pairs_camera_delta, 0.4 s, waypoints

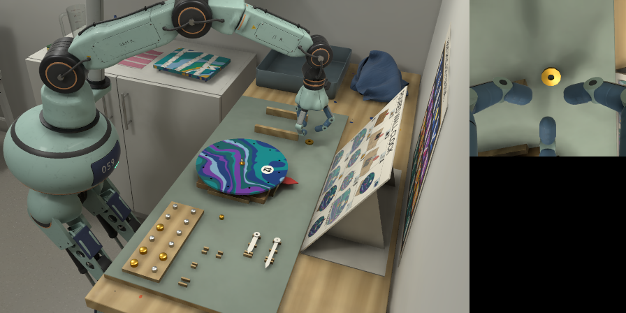R 220 -77 1456, -1 82 58, 41 53 -74, 36, tips 0 -26 132, 23 13 132, -22 13 133. Base. Camera 836, 2 -82 -58

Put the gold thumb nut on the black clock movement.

position x=+6 y=+1 z=+6 rotation rx=+0.2 ry=+0.1 rz=-0.3 grip=+1 thumb thumb_x=+0 thumb_y=+0 thumb_z=+0 index index_x=+0 index_y=+0 index_z=+0 middle middle_x=+0 middle_y=+0 middle_z=-1 | base forward=+0 left=+0 turn_left=+0.0
